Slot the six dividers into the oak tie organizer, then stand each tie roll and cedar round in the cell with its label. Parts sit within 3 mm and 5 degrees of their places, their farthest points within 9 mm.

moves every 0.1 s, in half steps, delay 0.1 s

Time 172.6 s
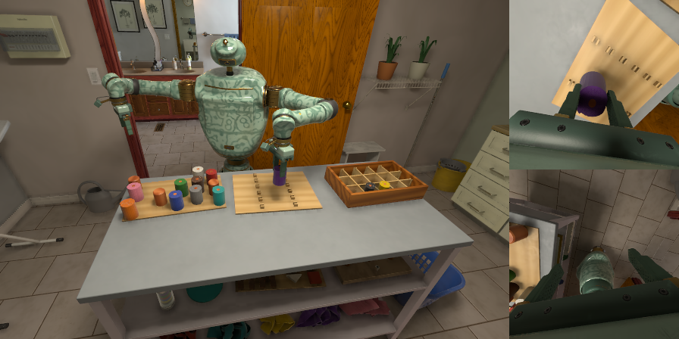C532 R356618516500600500433500575110e343582580 L541632454500600500452500587041e596580509

B498563572
B497563573
B497561572
B497559569
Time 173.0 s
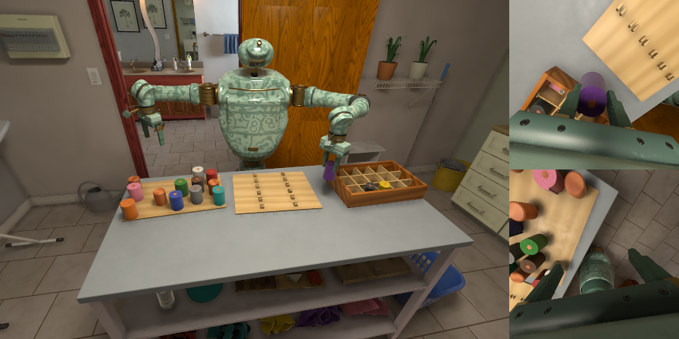C532 R403618489500600500419500558110e376582549 L596633469500600500434500575041e638580535

B498555563
B499549557
B499543550
B499536541
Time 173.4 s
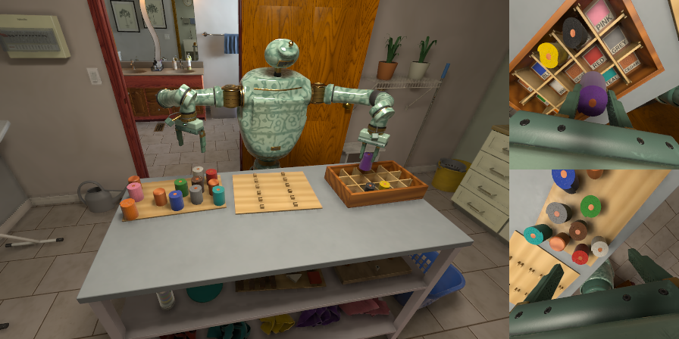C532 R445618475500600500410500543110e406582530 L639632491500600500421500562041e667580561

B500527531
B500518521
B500508510
hold
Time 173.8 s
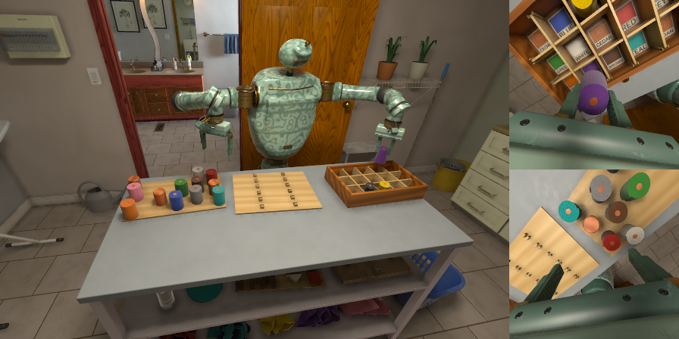C532 R466618472500600500406500535110e419582524 L658633503500600500416500555041e677580573

hold
hold
hold
hold
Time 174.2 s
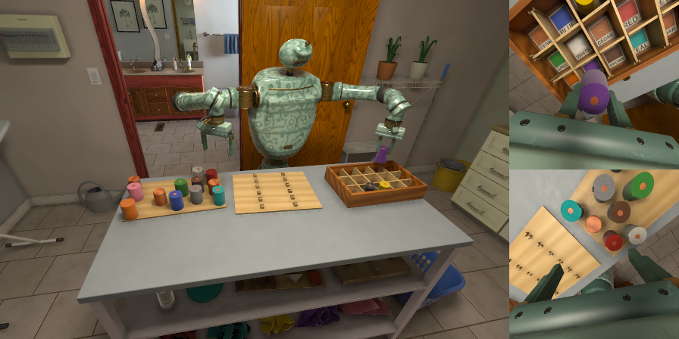C532 R465618471500600500406500535110e419582524 L657632503500600500416500555041e677580573

hold
L499514497
L500530496
L502546496
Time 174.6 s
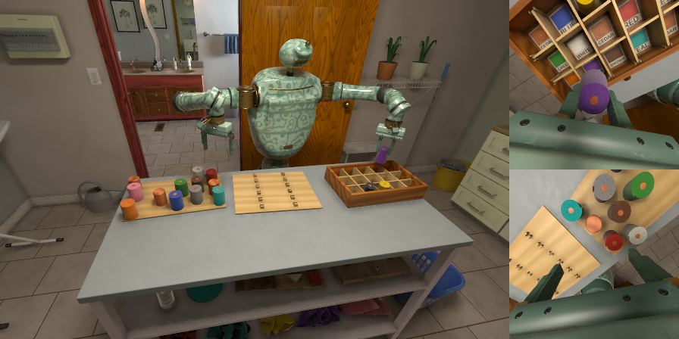C532 R465618471500600500406500535110e419582524 L657635503500600500416500555041e677582572

L501554498500502500500
L500560500
L500560500
L500554500
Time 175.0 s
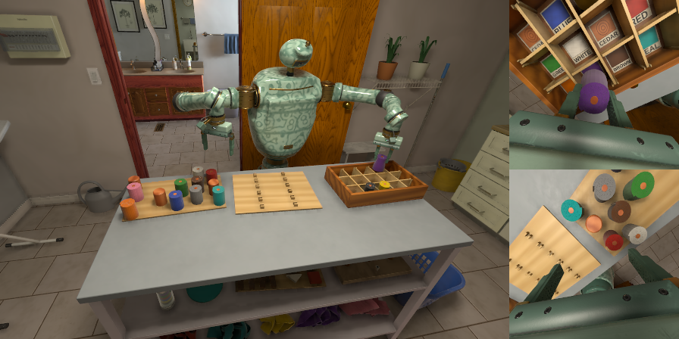C532 R465618471500600500406500535110e419582524 L657647502500600500417500556041e677588572

L500546500
L499534502
L499524502
L499512502
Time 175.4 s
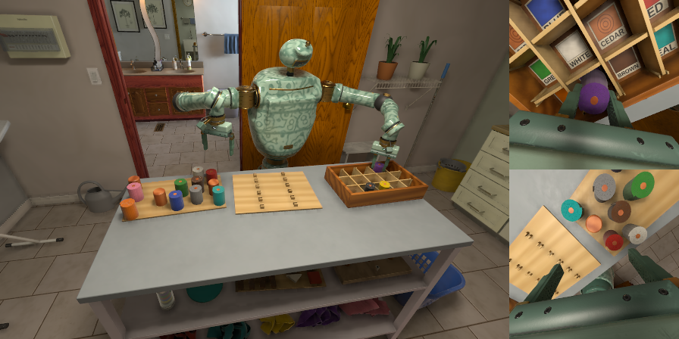C532 R465618471500600500406500535110e419582524 L657656502500600500417500556041e676592571

hold
hold
L502498501
L502498501500500500509
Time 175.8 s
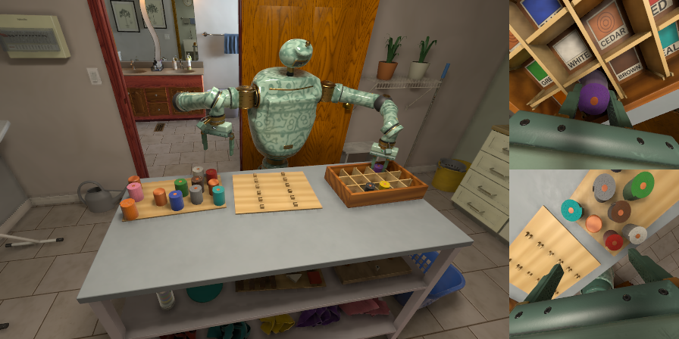C532 R465618471500600500406500535110e419582524 L657657502500600500417500556041e676592571

hold
hold
hold
L500496500
L500478500
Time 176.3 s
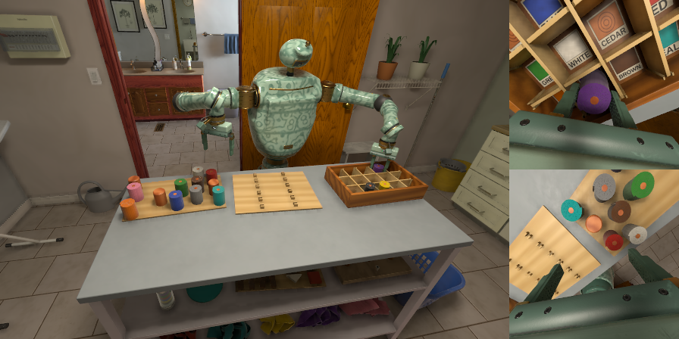C532 R465618471500600500406500535110e419582524 L657657502500600500417500556050e676592571

L498456499
L489432494500494500500
L476422485500488500500
L452436466500482500500
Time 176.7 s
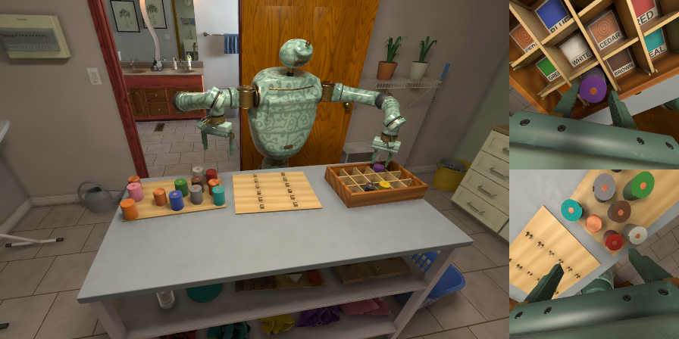C532 R465618471500600500406500535110e419582524 L655644501500600500415500552050e676586570

L431460450502476501500
L420484442502470501500
L417494438500468500500
L417498438498468499500
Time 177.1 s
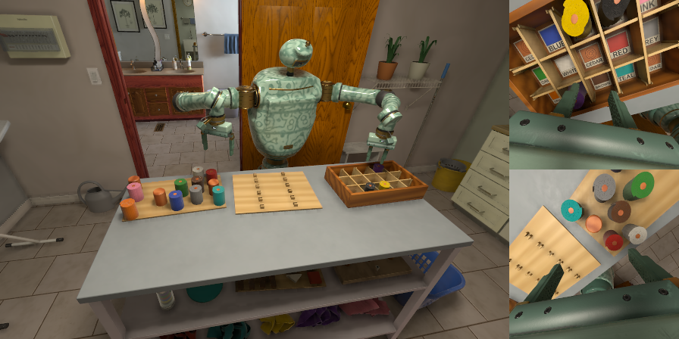C532 R465618471500600500406500535110e419582524 L639639489500600501406500534050e668582555

L415498439498468499500
L416500440500468500500
L416500440499468502500
L418500441497470501500
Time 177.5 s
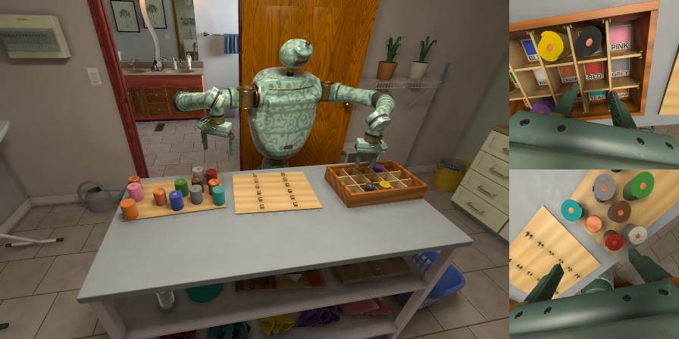C532 R465618471500600500406500535110e419582524 L621639475500600501401500510050e654580539

L420498442498472499500
L428498448498476499500
L438498454497482501500
L453500464499490502500
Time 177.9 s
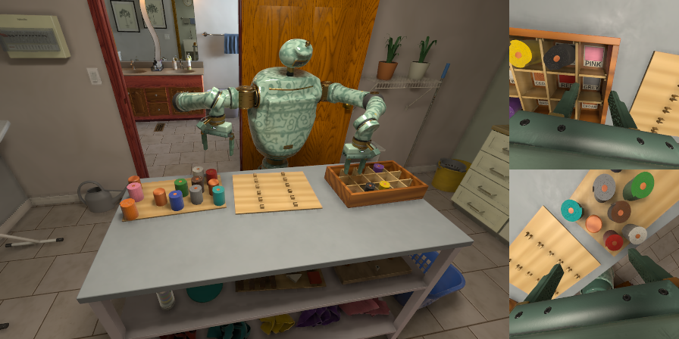C532 R465618471500600500406500535110e419582524 L606639464500600501400501492050e638579528

L466500475499494502500
L481500488
L493498496498500499500
L500498500
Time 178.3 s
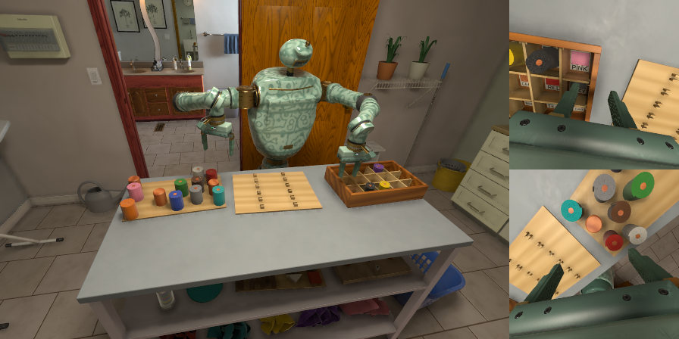C532 R465618471500600500406500535110e419582524 L601639461500600501401500489050e632580526

hold
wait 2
B500499499
B500495496
B500489492
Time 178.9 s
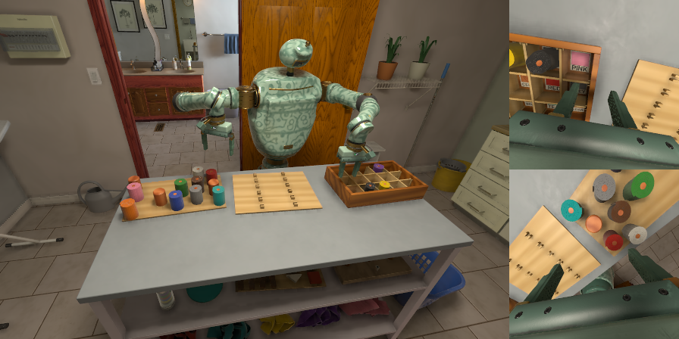C532 R465618472500600500406500535110e418582524 L601639460500600500401500490050e631580525

B500483487
B500478482
B500473478
B499468475
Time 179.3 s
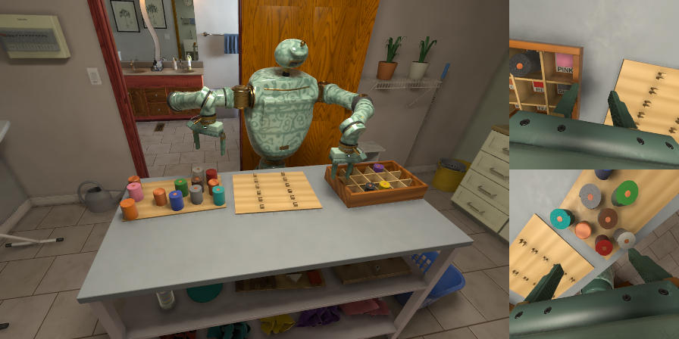C532 R452618472500600500408500539110e406582528 L587639455500600500400500494050e619580518

B499463471
B499458467
B499454464
B499451461
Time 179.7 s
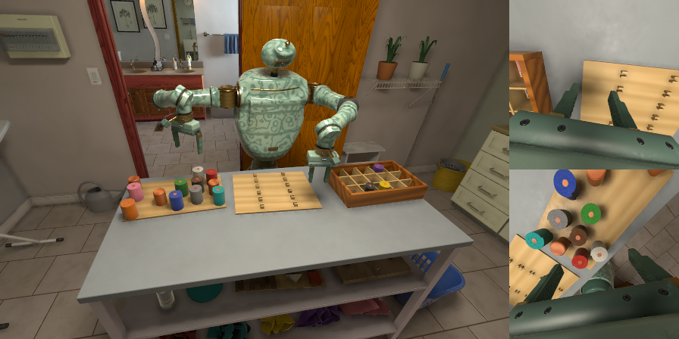C532 R425618476500600500412500547110e383582535 L559639447500600500400500503050e594580505

B498448459
B498446457
B498444456
B498442454
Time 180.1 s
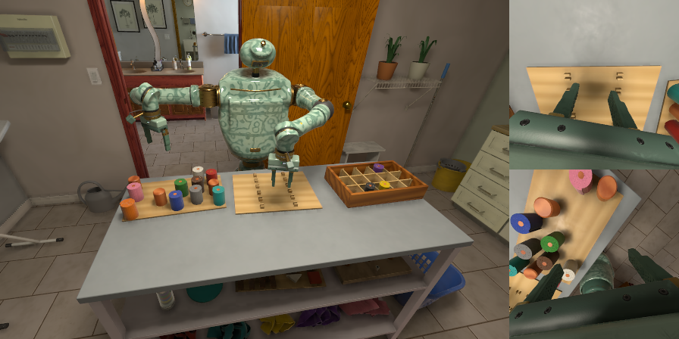C532 R390618484500600500418500558110e355582549 L518639439500600500401500515050e560580493

B498442454
B498442454
B498442454
B498443455
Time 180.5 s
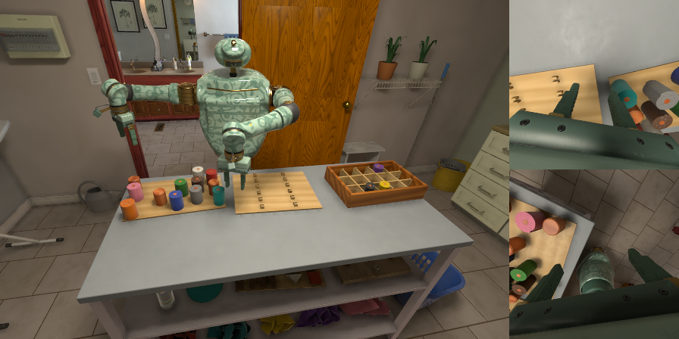C532 R352618499500600500427500568110e326582568 L473639436500600500404500529050e521580484

B498446457
B498446458
B499450460
B499452462
